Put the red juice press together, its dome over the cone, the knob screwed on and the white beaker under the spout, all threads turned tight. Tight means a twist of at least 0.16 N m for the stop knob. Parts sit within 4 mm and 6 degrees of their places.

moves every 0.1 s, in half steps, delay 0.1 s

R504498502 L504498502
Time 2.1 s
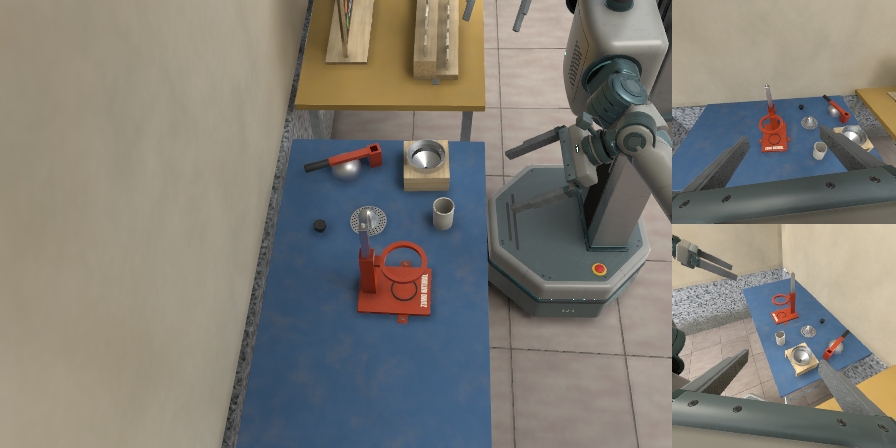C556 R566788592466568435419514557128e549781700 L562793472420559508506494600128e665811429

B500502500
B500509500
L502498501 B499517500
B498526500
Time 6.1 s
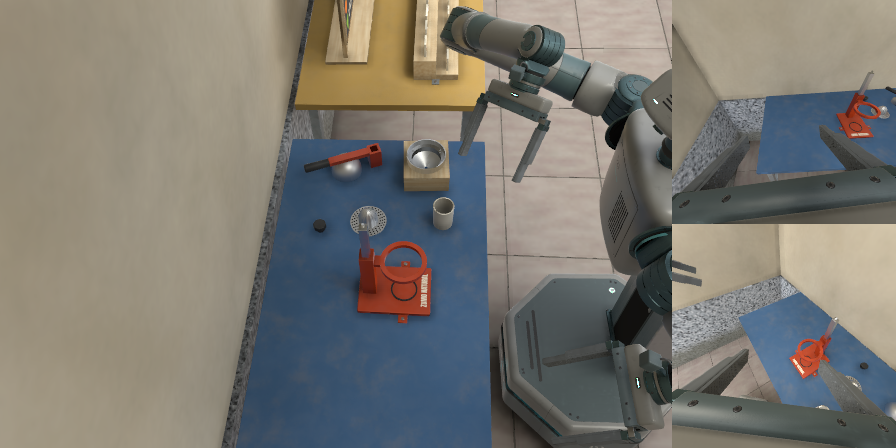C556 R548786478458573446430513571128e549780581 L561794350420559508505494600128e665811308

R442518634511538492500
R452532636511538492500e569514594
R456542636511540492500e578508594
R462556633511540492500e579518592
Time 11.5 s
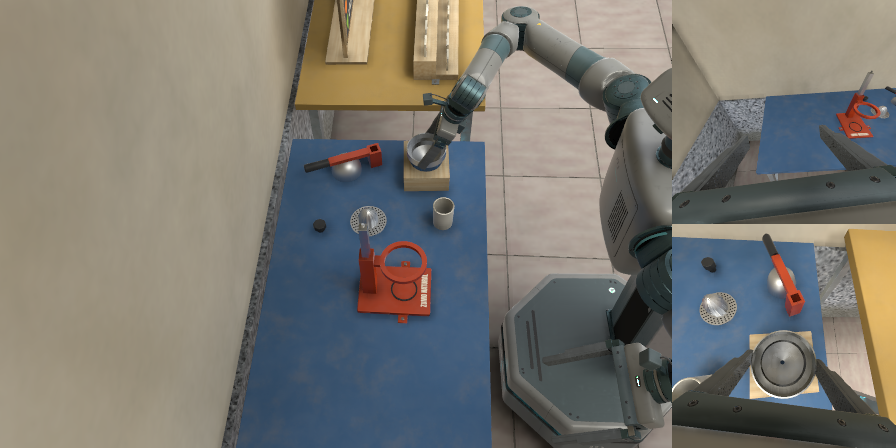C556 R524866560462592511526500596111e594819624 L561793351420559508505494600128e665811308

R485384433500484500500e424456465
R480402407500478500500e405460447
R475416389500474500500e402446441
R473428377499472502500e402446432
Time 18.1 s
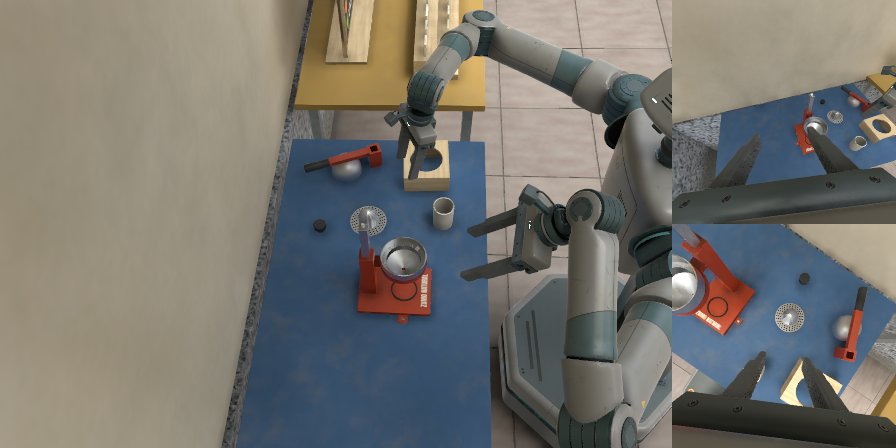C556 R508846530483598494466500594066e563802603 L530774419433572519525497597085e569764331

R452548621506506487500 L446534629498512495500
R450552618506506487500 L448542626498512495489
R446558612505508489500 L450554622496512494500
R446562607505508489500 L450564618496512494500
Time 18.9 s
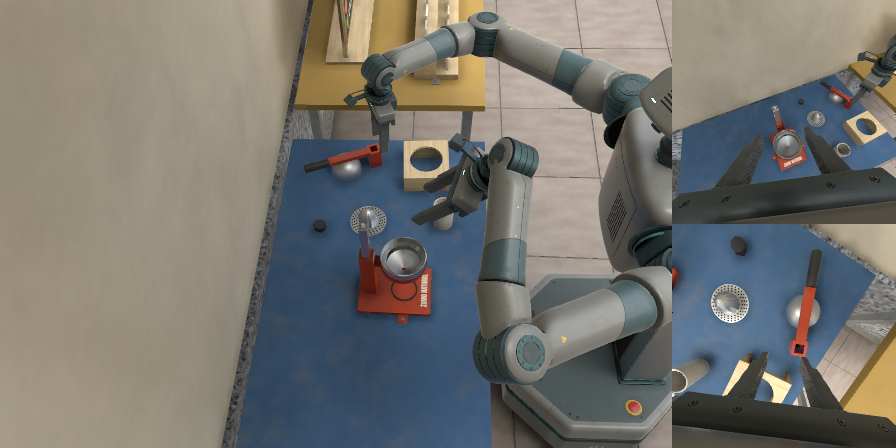C556 R491864567498600499473501596058e567807607 L512790459443579524537499593074e543766363

R485518524503502499500 L465608585498510495500e456560566
L467612580498510495500
L469616576498510495500
L470618574496512494500
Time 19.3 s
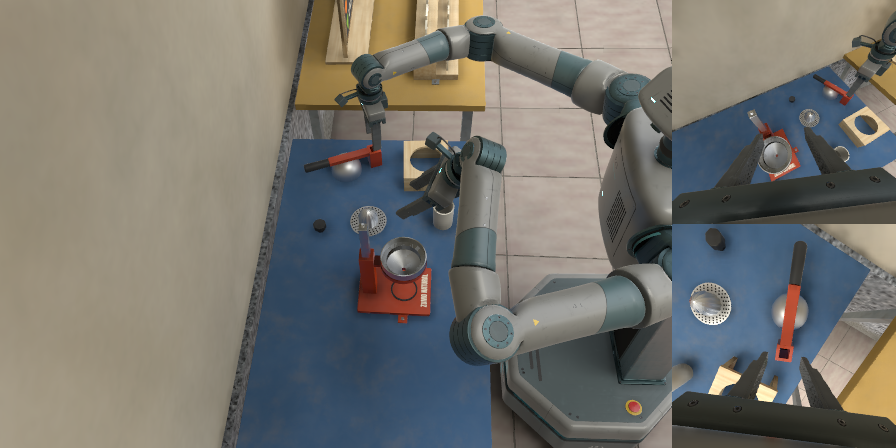C556 R487869573500600500475500597058e566809605 L505808474447581525542499591074e535774375

R501498498 L471620572496512494500
L471620572496510494500
L471618572496510494500
L471618572496510494500
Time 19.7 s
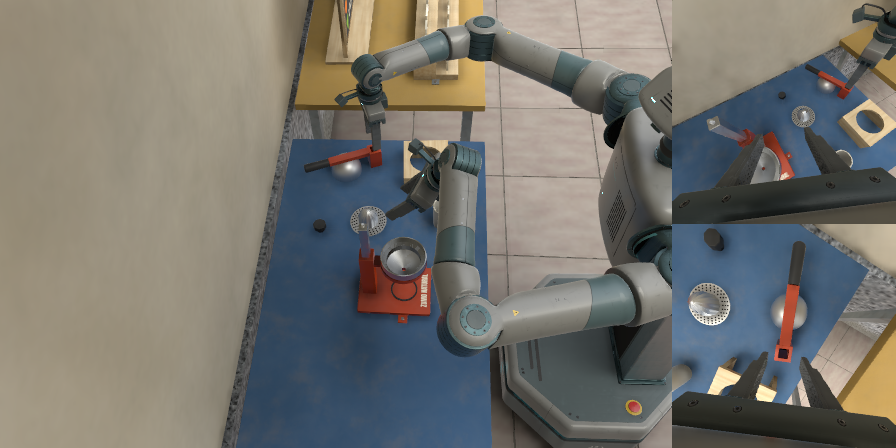C556 R487869573500600500475500597058e566809605 L500827486452584526548500588074e530786385

L471618572495510496500e486568564
L471618572497510496500
L469618572498510495500
L469616572496510494500
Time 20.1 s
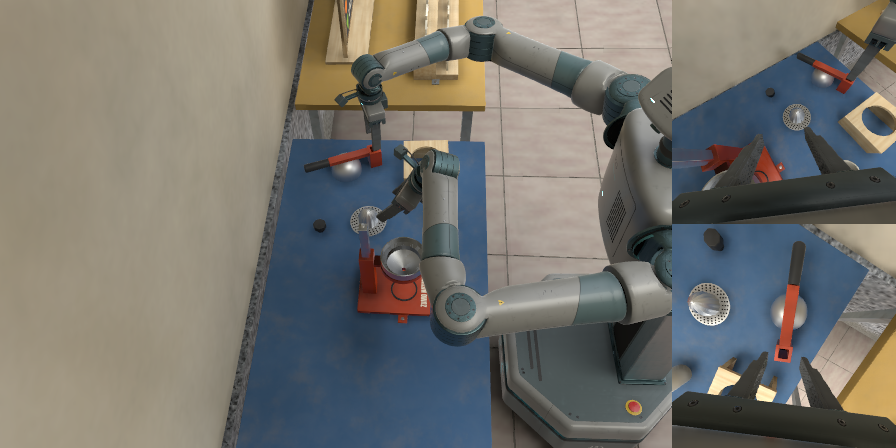C556 R487869573500600500475500597058e566809605 L494847498457586526552500585074e527798396

L471612568496510494500
L473600562497510496500
L480578548
L487556533498504499500
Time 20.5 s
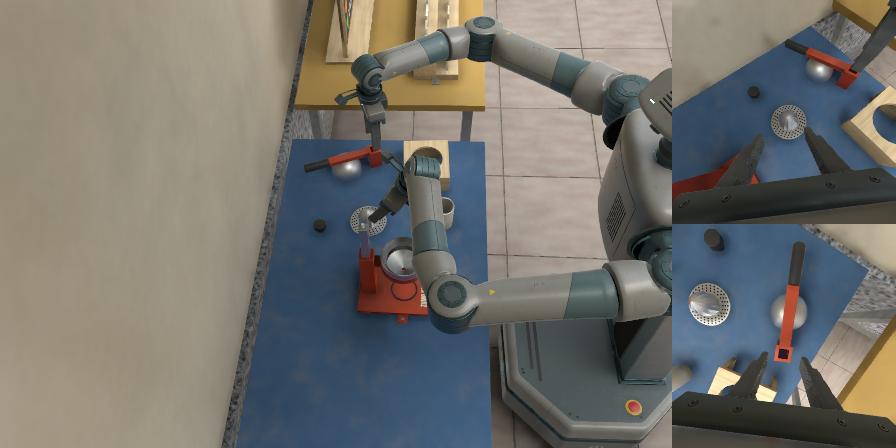C556 R487869573500600500475500597058e566809605 L489866510462589526557500582074e526808408

L492530518500502500500
hold
hold
hold
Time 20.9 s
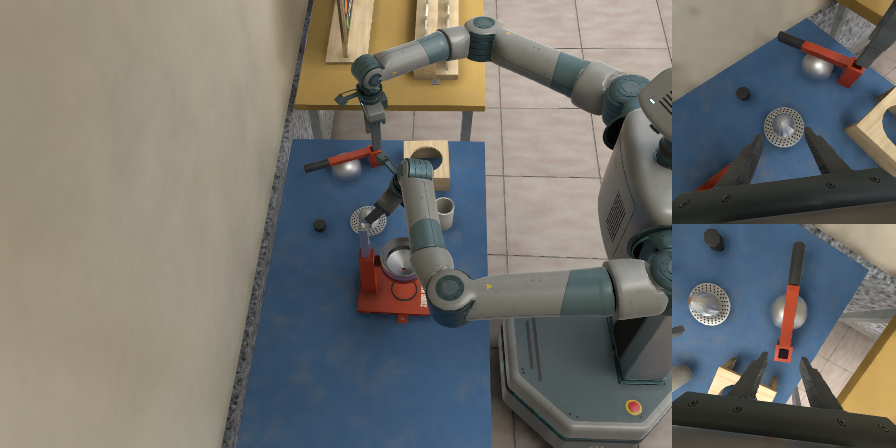C556 R487869573500600500475500597058e566809605 L487874515463589527559500581074e526813413

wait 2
L504498497
R500496496 L504496495
R501496494
hold
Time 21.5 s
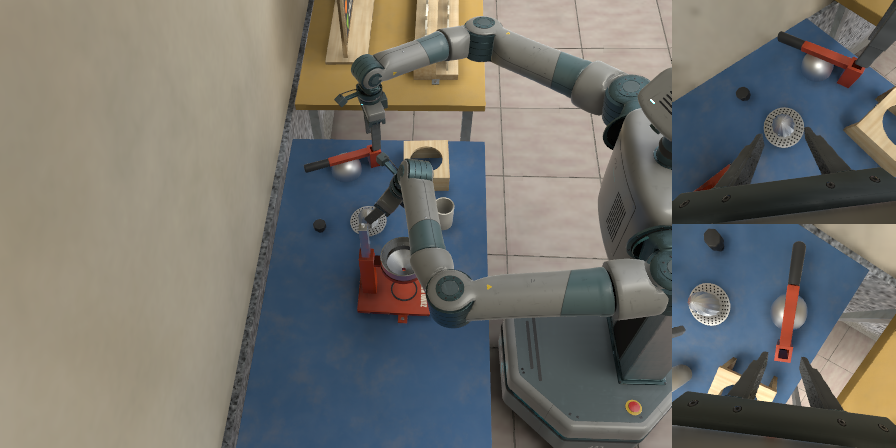C556 R487869573500600500475500597058e566809605 L487874515463589527559500581074e526813413

hold
hold
L494516504
L485536508
L475558515499500497500
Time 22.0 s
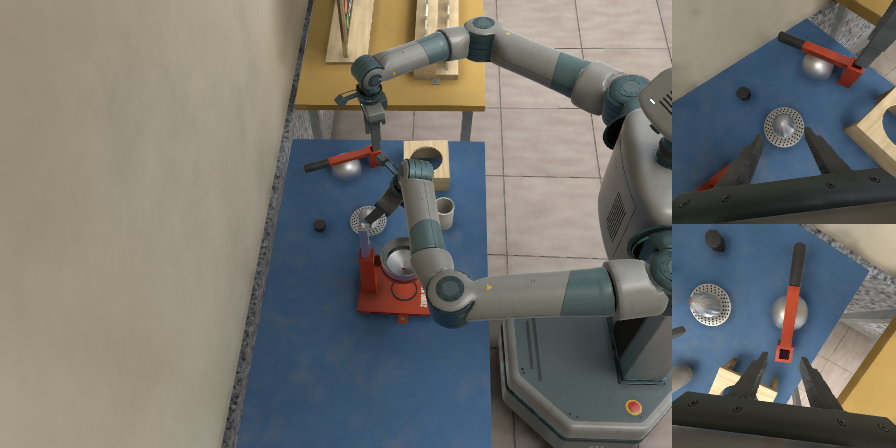C556 R487868573500600500475500597058e565809605 L487874515463589527559500581074e527813413

L471566520
L473564520
L477558516
L482544511
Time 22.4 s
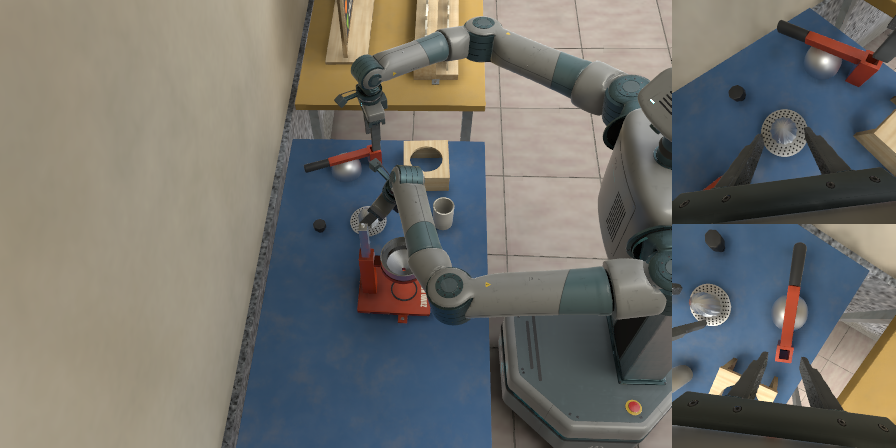C556 R487869573500600500475500597058e565809605 L482884518464590526559500581074e528819417

L487532509
L493518506
L497508501
hold
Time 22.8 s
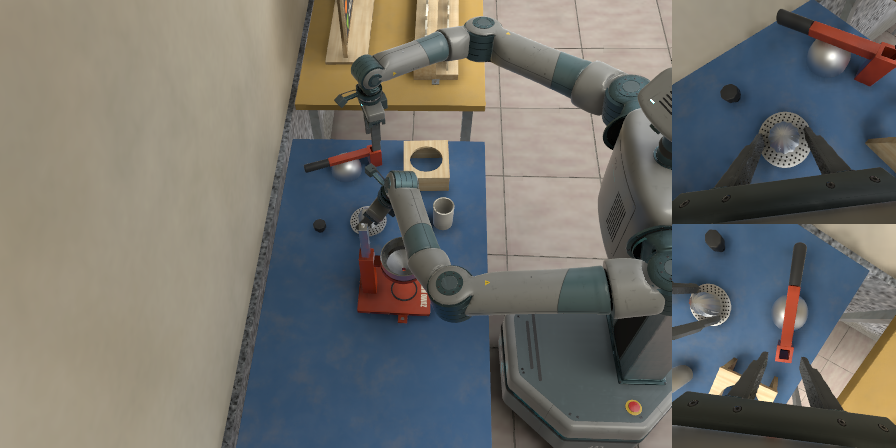C556 R487869573500600500475500597058e565809605 L479891520464590526559500581074e529823420

L501498498502500501475
hold
L503498499
hold
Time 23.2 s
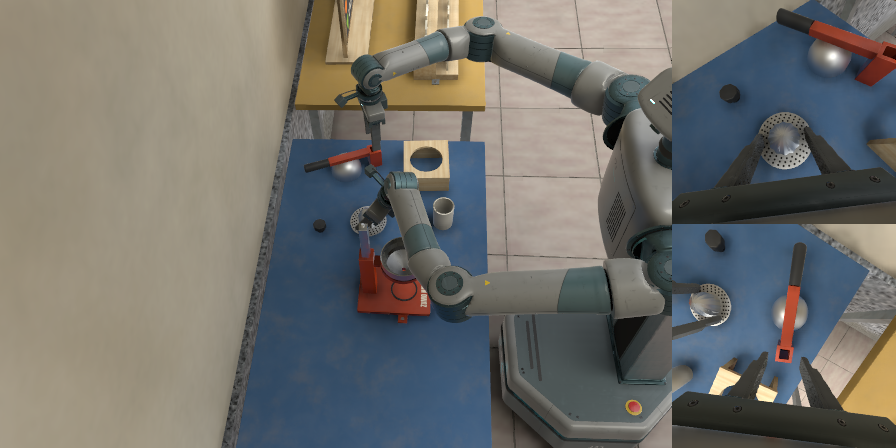C556 R487869573500600500475500597058e565809605 L479891520464589527559500581074e529823420

hold
hold
L502498496500500500493
hold
L502498496500500500504
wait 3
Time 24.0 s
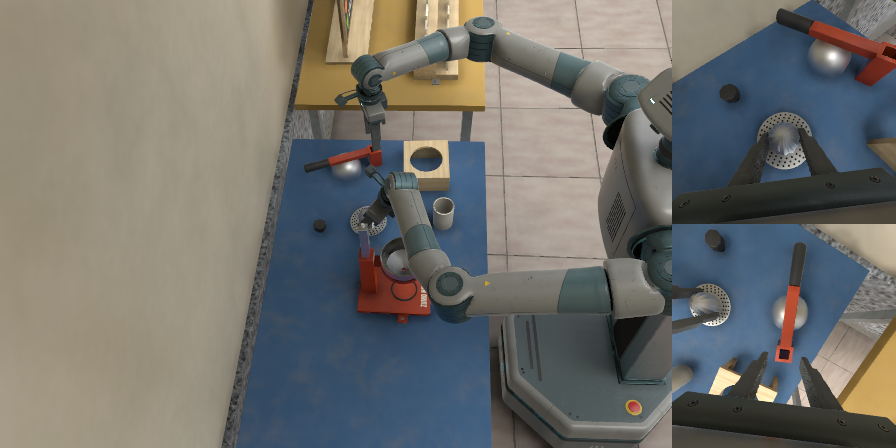C556 R487869573500600500475500597058e565809605 L479891520464589527559500581053e529823420

hold
L504470497e497478501
L509440495
L522402486499496502500
L538380476500494500500
L548370467500492500500
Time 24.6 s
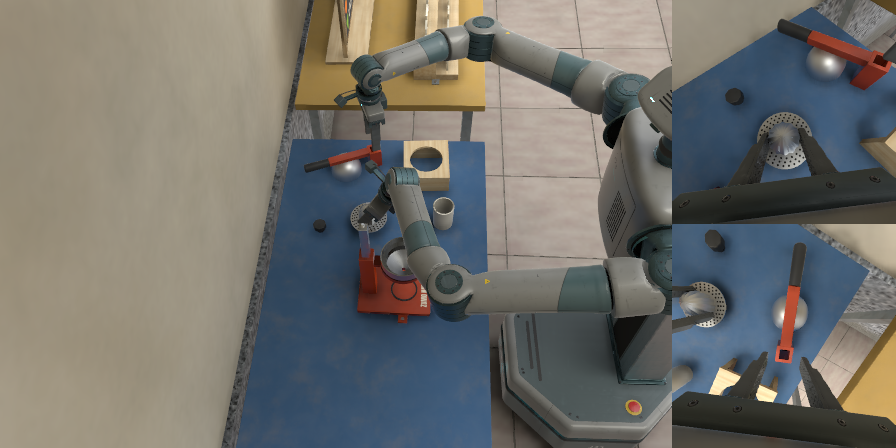C556 R487869573500600500475500597058e565809605 L480884519464589527558500581053e528818419

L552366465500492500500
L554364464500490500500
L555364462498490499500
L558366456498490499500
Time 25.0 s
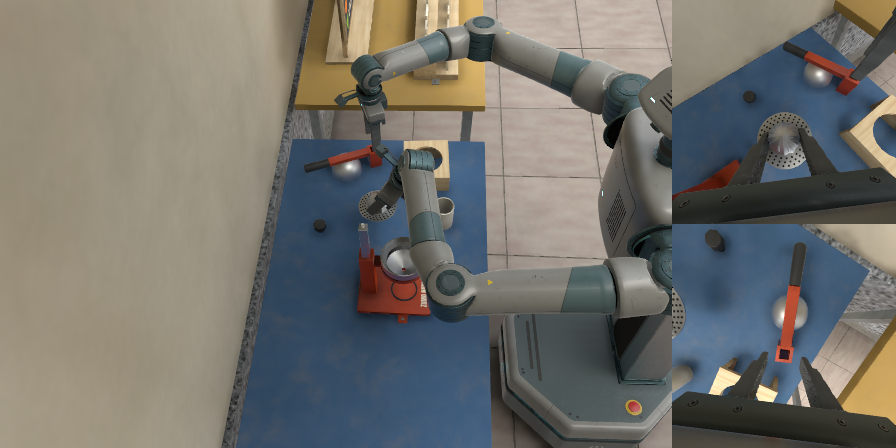C556 R487869573500600500475500597058e565809605 L488863514462589525554500584053e526806413

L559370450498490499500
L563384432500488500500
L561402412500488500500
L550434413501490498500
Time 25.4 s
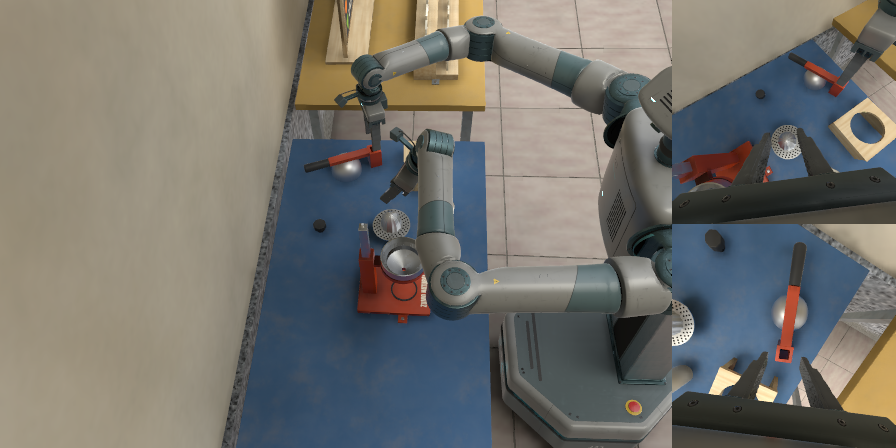C556 R487869573500600500475500597058e565809605 L497842507460589522549500587047e526794407

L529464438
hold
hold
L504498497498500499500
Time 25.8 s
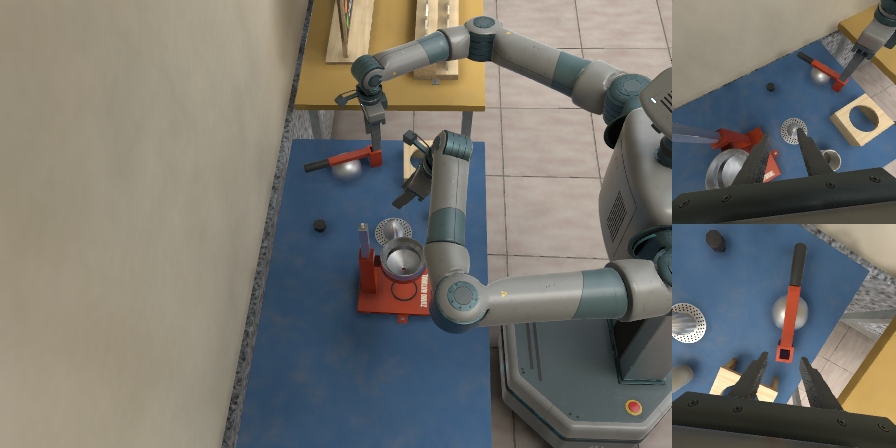C556 R487868573500600500475500597058e565809605 L503834496460589521546499589047e527789398

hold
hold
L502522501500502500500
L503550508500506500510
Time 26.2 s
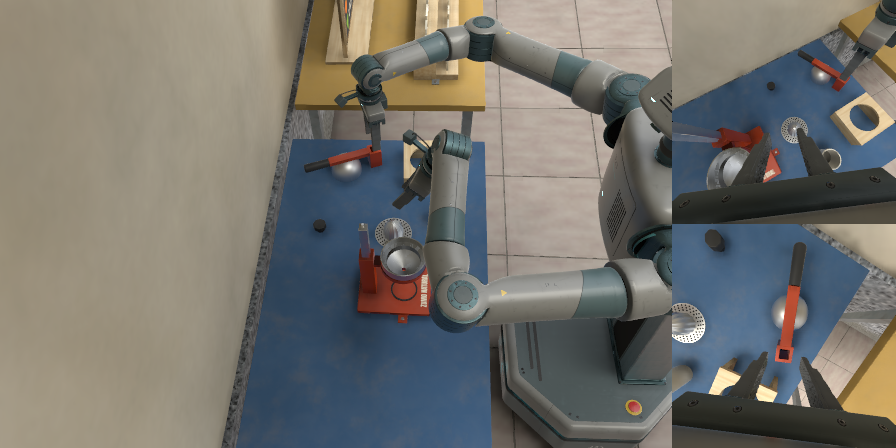C556 R487869573500600500475500597058e565809605 L503834496460589521546500589047e527789398

L502586514500510500500
L502606519501512498525
L503620521501514498500
L506626520498514499500
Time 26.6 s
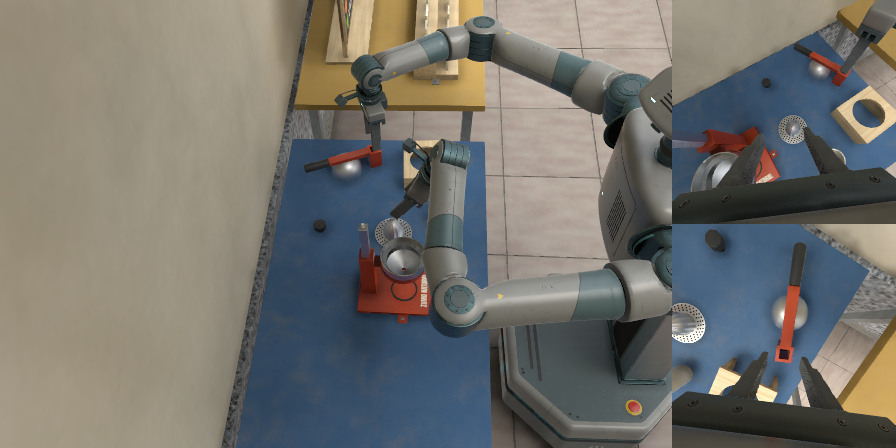C556 R487869573500600500475500597058e565809605 L503845498461589522550500587074e526796399

L506620520498514499500
L505606518500512500500
L502582514500510500500
L503558508
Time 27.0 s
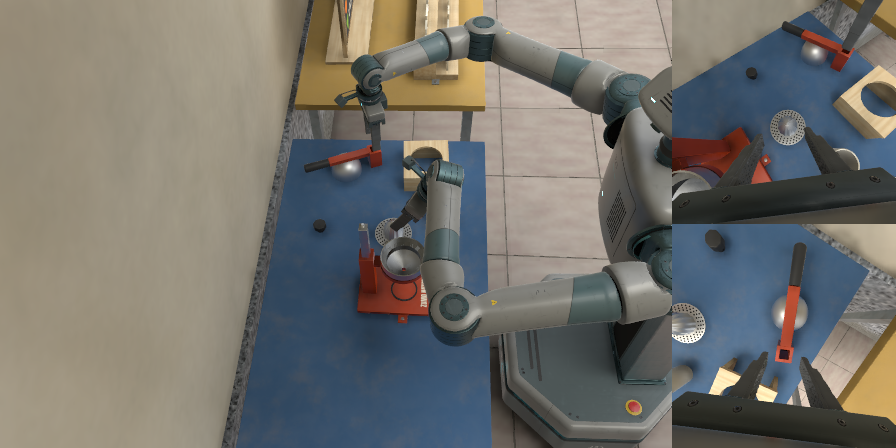C556 R487869573500600500475500597058e565809605 L504865502464590524556500583074e527809400

L503534504500504500500
hold
hold
hold
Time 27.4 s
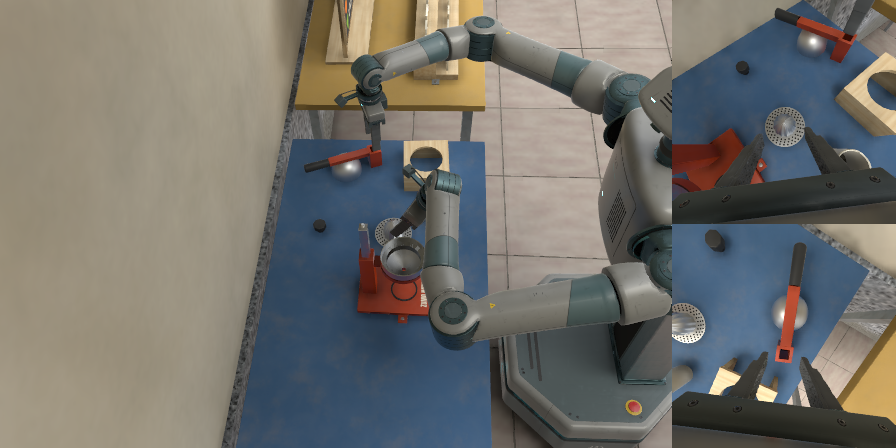C556 R487869573500600500475500597058e565809605 L504873503465590525558500581074e527814401

hold
L496516505e500506509
L488536512e501516516
L478558518
L473568520
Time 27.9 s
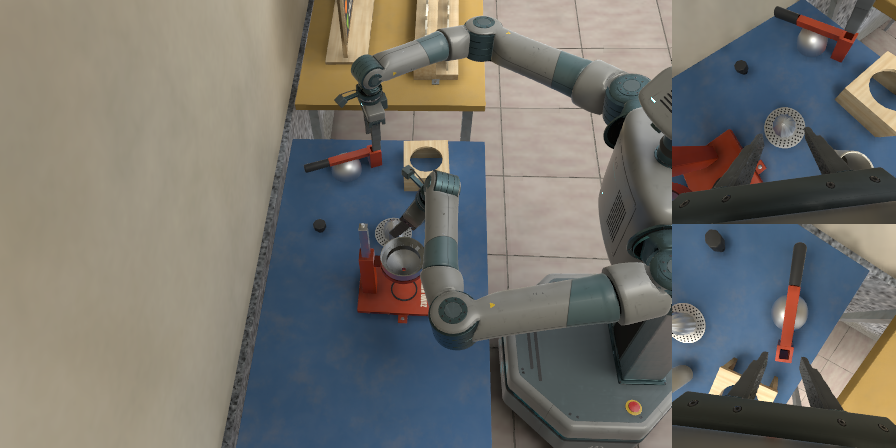C556 R487868573500600500475500597058e565809605 L503876504465590525558500581074e527815401

L474568519
L478558514
L484546510
L488532507
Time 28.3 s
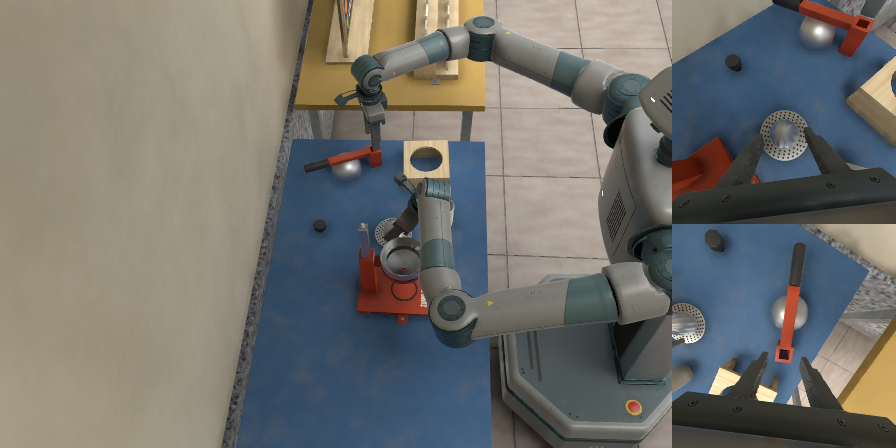C556 R487869573500600500475500597058e565809605 L498887507465590525558500581074e528821405

L494520504
hold
hold
L503498499502500501475
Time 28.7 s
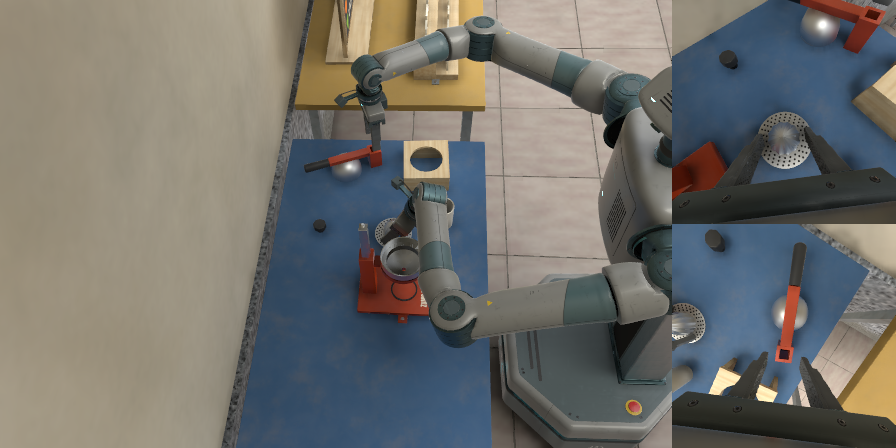C556 R487869573500600500475500597058e565809605 L497891508465590525558500581074e529824406

hold
hold
L501498498500500500493
hold
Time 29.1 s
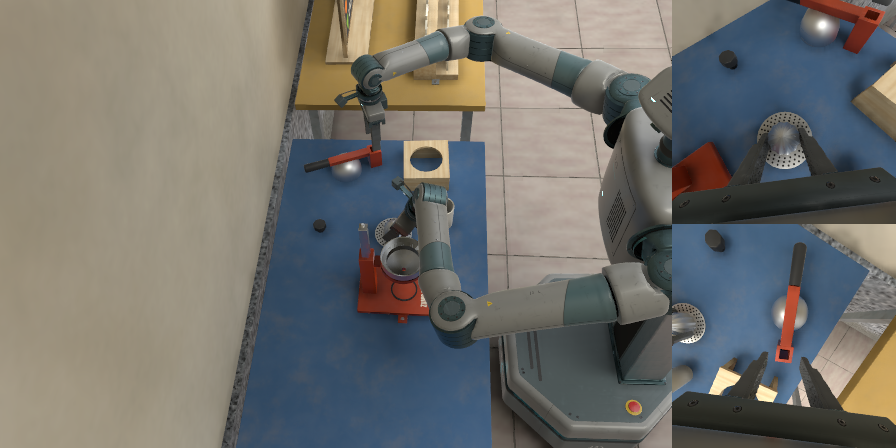C556 R487869573500600500475500597058e565809605 L497891508465590526559500581053e529824406

hold
L501470498500500500504
L501438498500498500500
L502400496500496500500
L503376493500492500500
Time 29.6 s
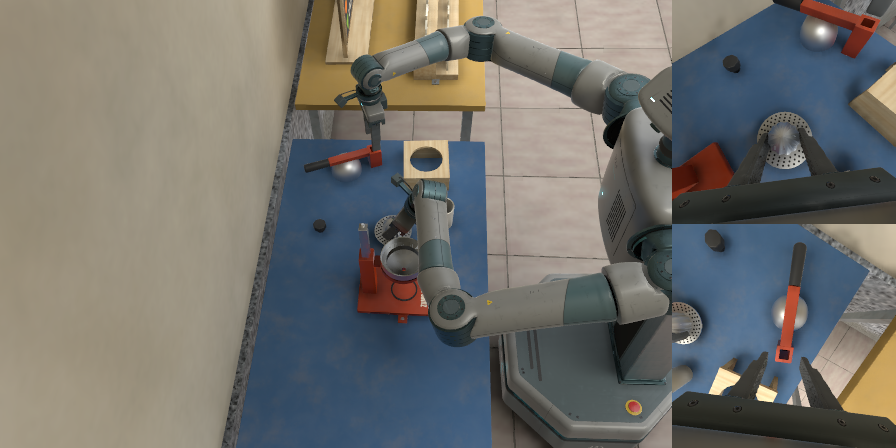C556 R487869573500600500475500597058e565809605 L496886508465590525558500581053e528822406

L503360488500490500500e488416497
L503356484500490500500e490410498
L504356473500488500500
L505360460500488500500
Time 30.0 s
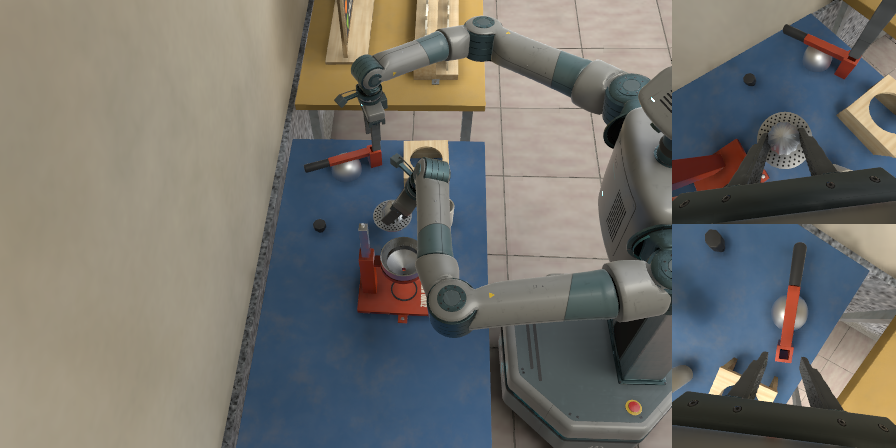C556 R487869573500600500475500597058e565809605 L497864506463590524554500584053e526810406

L507366442500486500500
L510378423500486500500
L512396399500486500500
L515416383500486500500
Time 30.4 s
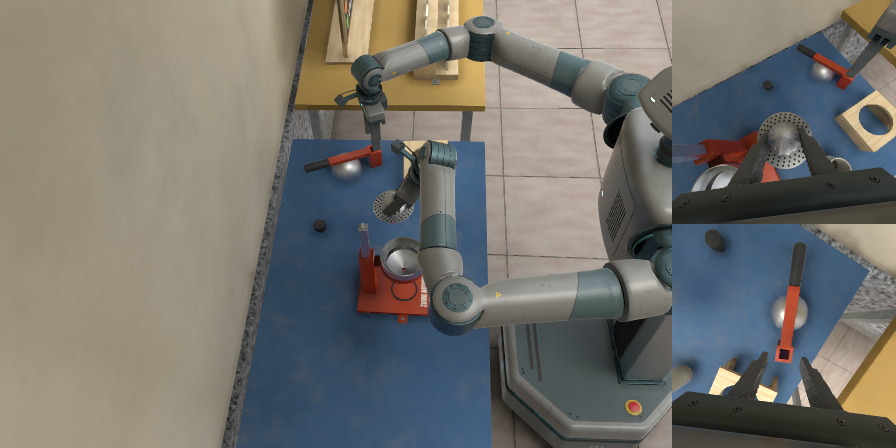C556 R487869573500600500475500597058e565809605 L498843497462590521547500588053e526797400

L515438368498486499500
L515458364498486499500
L515480368498488499500
L514498381500490500500e532506394
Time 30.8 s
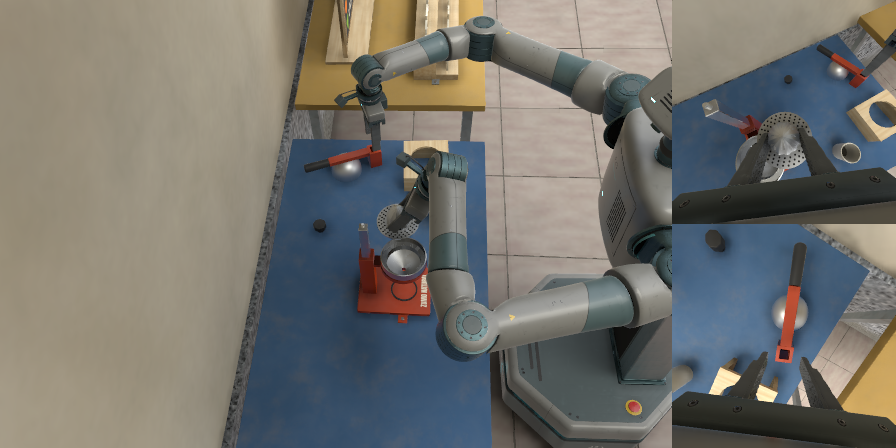C556 R487868573500600500475500597058e565809605 L500833477460590518540500592053e529790384

L512514408500492500500e527510418
L509522438
L504518467
L503510484
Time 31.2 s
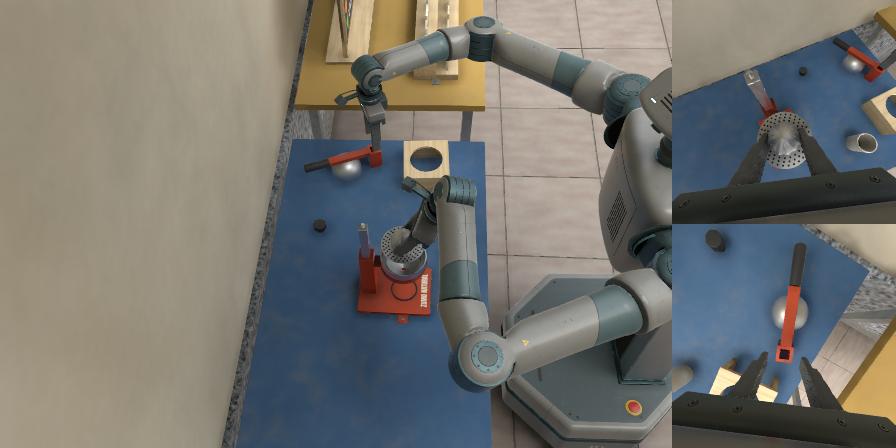C556 R487868573500600500475500597058e566809605 L502835462459590516537500593053e534791369

hold
hold
hold
R503518499 L503520499
R503540499 L503540499
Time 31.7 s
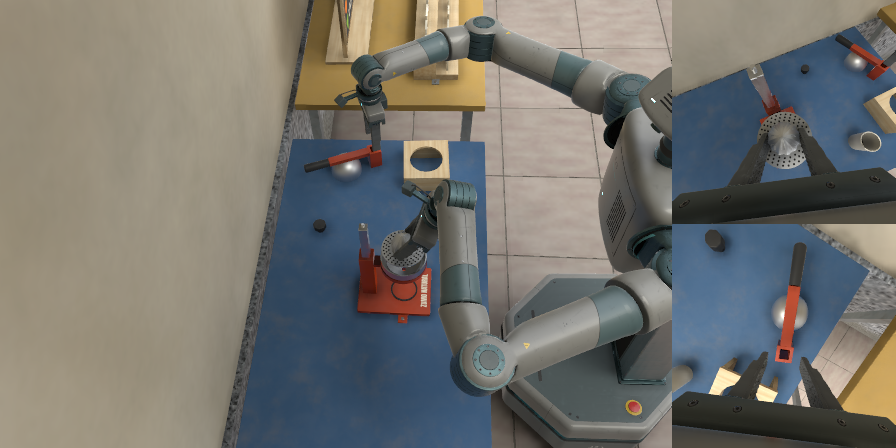C556 R487869573500600500475500597058e565809605 L502836461459590516536500593053e535792367

R504564502 L503550499
R502574501 L503542499
R503570499 L503536499
R503560499 L503532499
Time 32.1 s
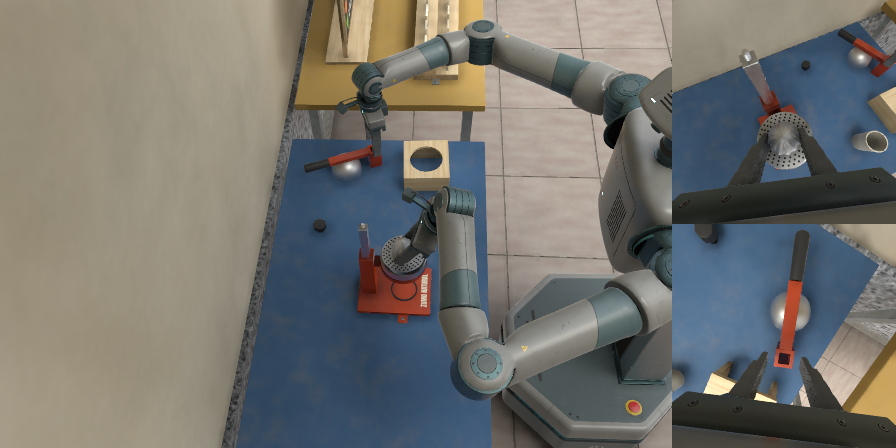C556 R487877573500600500475500597058e566813605 L502843461459590516536500593053e535797367

R504548497 L501530498
R503536499 L501526498
R503522499 L501516498
R501508498
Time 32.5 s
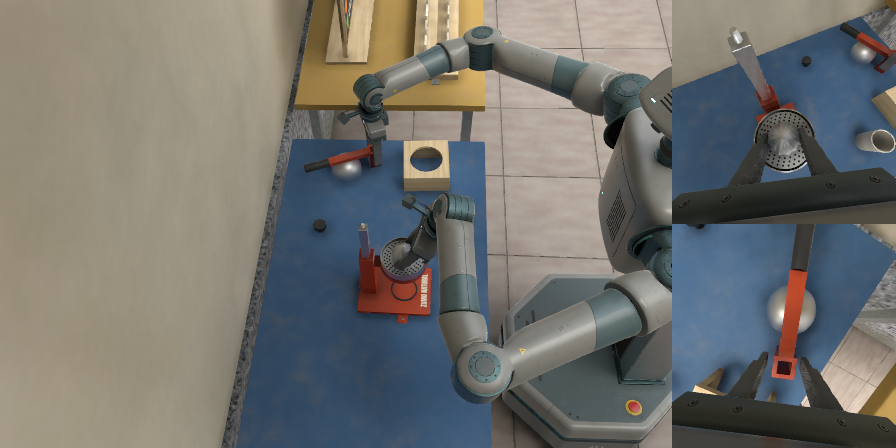C556 R487886573500600500475500597058e566817604 L502849461459590516536500593053e535800367

hold
R503498499500498500469
R503498499
hold
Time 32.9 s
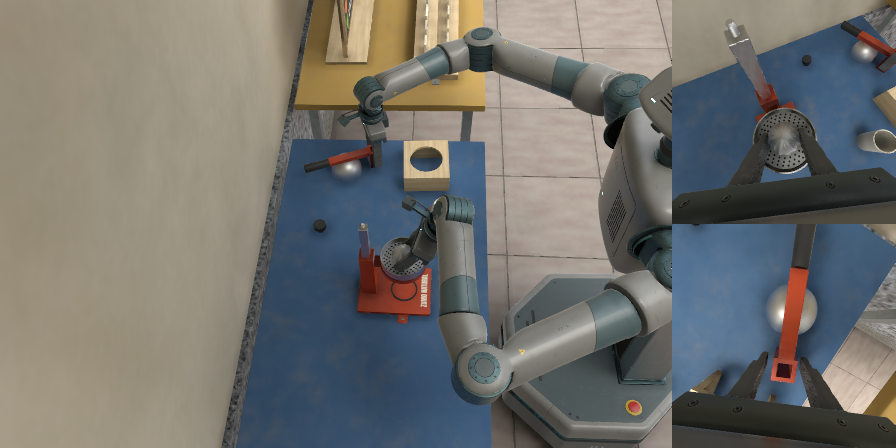C556 R487888573500600500475500597052e566818604 L501850461459590516536500593053e535801367

L503498499
hold
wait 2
L503498499501500498515
hold
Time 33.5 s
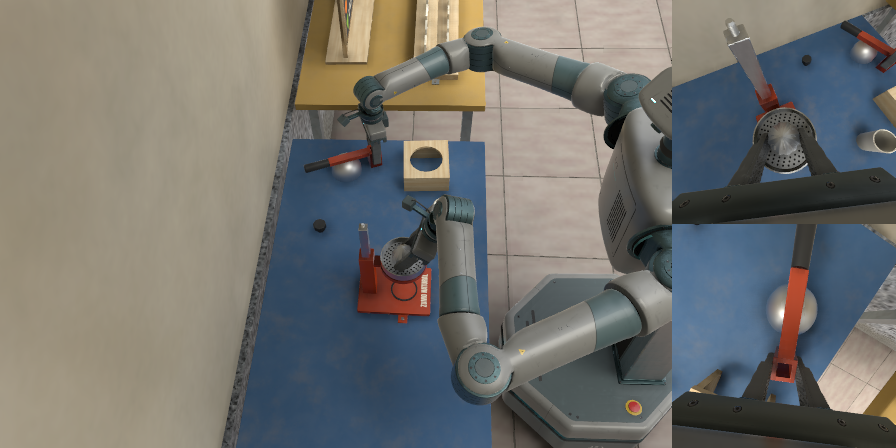C556 R487888573500600500474500597036e566818604 L502850461459590516536500593053e535801367

hold
hold
R501494498 L504494497
R499474493500496500500 L514472493
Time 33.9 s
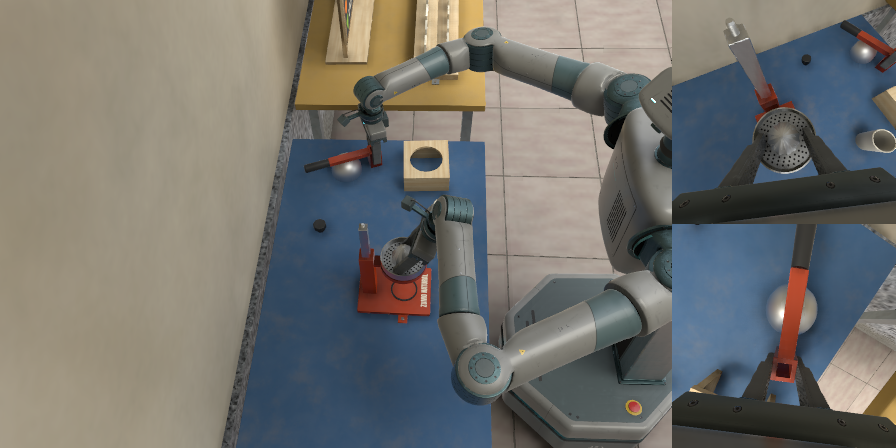C556 R487888573500600500474500597036e566818604 L502850461460590516536499593068e535801367

R497448488500488500500 L527444490499500502500
R489416475499472502500 L543410493501502503500
R484392464500458504500 L556394504502508505500e503432504
R479376455498446504500 L569410541505520509500
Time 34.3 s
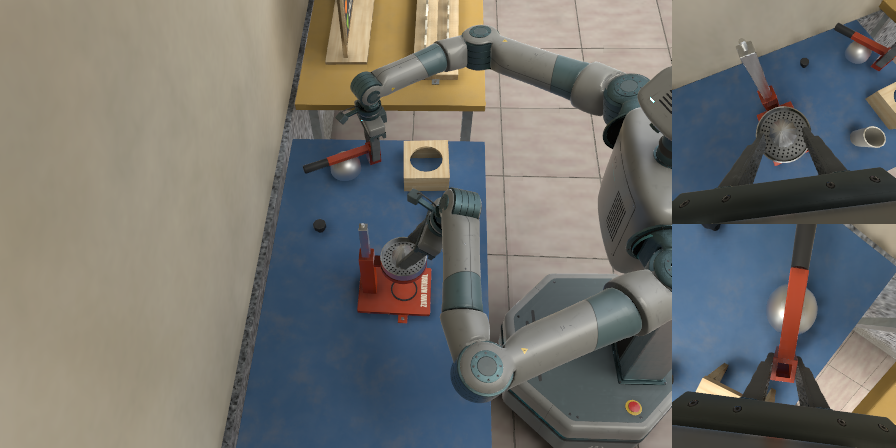C556 R486880571501600500465500594036e565815604 L506841461459590517537499593068e535797366

R477366450499438502500 L578444578508530515508
R474360446499434502500 L584480610512538517500
R473360443499432502500 L585504621516540518507
R473358443499432502500 L584526619518542519500
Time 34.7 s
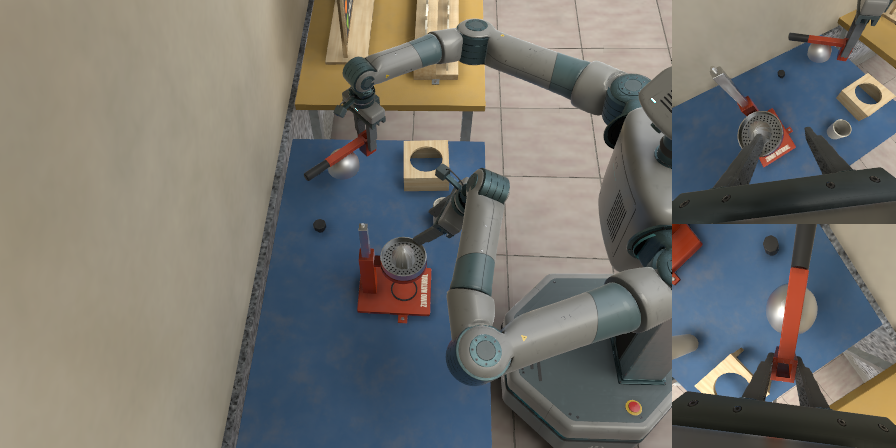C556 R482859563501600500435501576036e559805599 L518832473456585527551499586082e533790372

R476358442499432502500e460414444 L579544610518544519500e483558556
R476358442499432502500e466402440 L572562597519546520500
R476360442499432502500e472392436 L563576587520546518500
R475362440499432502500e473386426 L555596572521546516500
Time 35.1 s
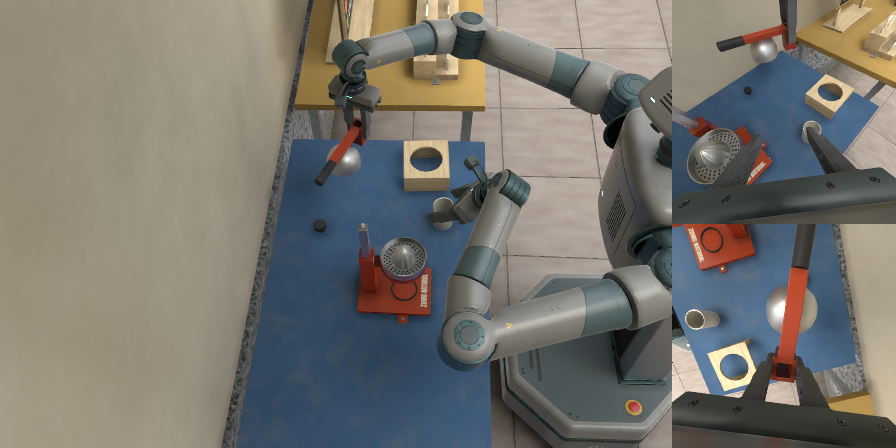C556 R478837554501600500411501545036e553792590 L529840492456577546571499571082e529798382

R474364437499432502500e475388416 L545610559521544516500
R476370429498432504500e476396409 L535616543520542514500
R477380421498430504500e476408400 L527612528518536513500
R481394409498428504500e473426392 L517592517515528509500
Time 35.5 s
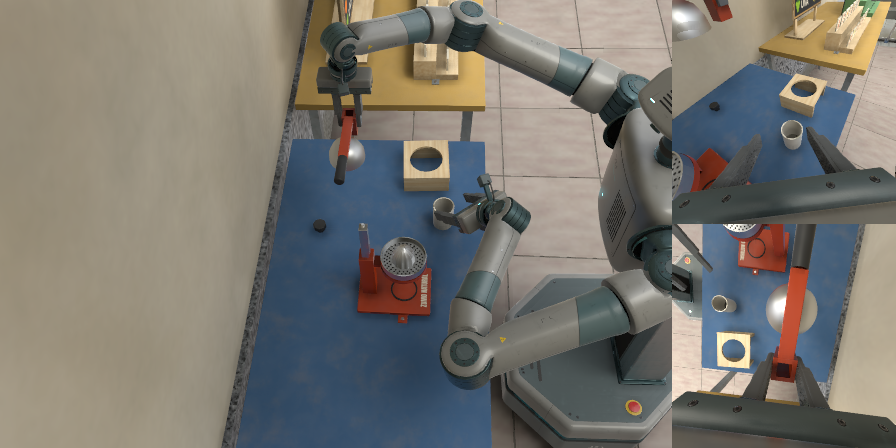C556 R473816544501600500400501508036e549774578 L536857502463567564586499551082e531818381

R482408401499428502500 L510570507510520507500
R485424389499428502500 L505540503506512505500
R489440382499428502500
R496456372499428502500
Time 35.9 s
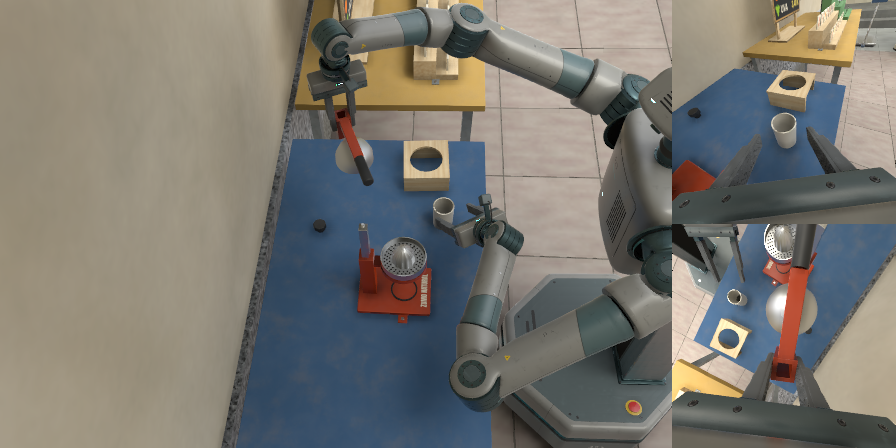C556 R470802528500600500405500467036e545763561 L538868503468562572591500541082e537831374

R502470364499428502500
R510486357498428499500 L503500499
R517496355498430499500
R524502354498430499500
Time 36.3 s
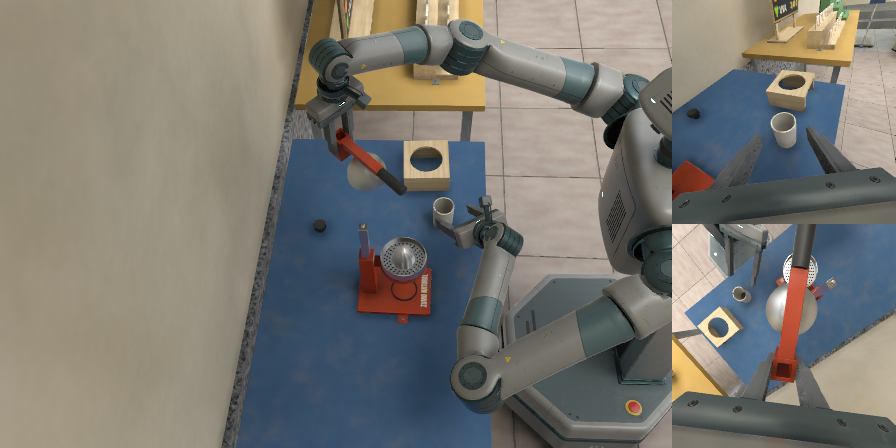C556 R470798506499600501427500432036e543759543 L538868503468562572591500541082e537832373

R530504355498432499500
R535506358499432497500
R539506364499434497500
R539506379499442497500
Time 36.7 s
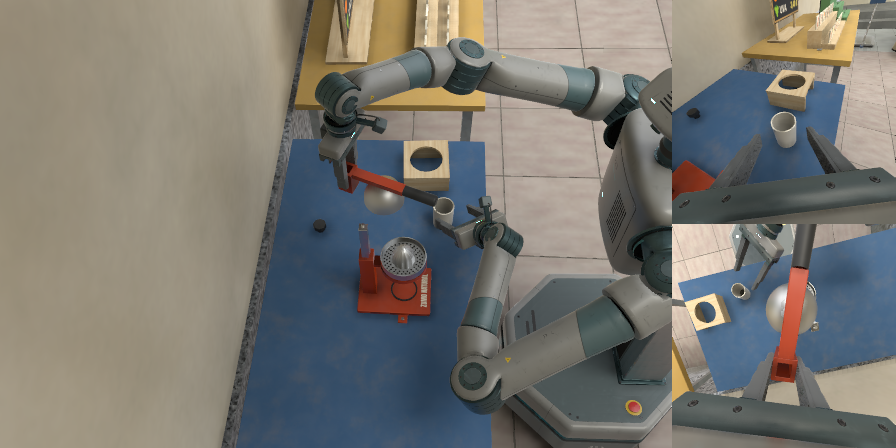C556 R474799482499600500458500409036e542760529 L538869503468562572591500541082e537832373

R536506400498452499500
R529504428497464496500
R523502451497474496500
R514498474
